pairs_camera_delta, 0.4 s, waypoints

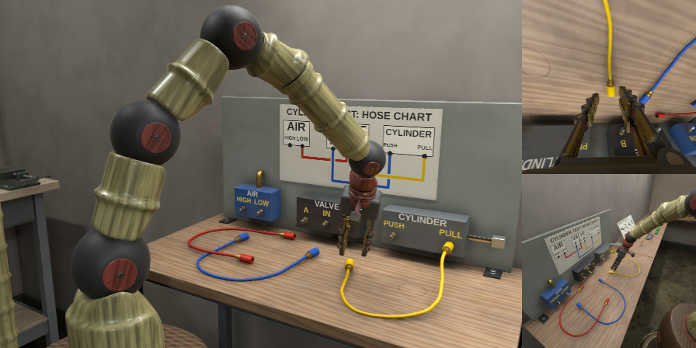R 241 188 1201, 2 80 60, -95 -17 25, 42. Base. Camera 513, -1 -98 -21

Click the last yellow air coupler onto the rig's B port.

position x=-8 y=+13 z=+9 rotation rx=+0.7 ry=-0.7 rz=+0.3 | base forward=+0 left=+0 turn_left=+0.0
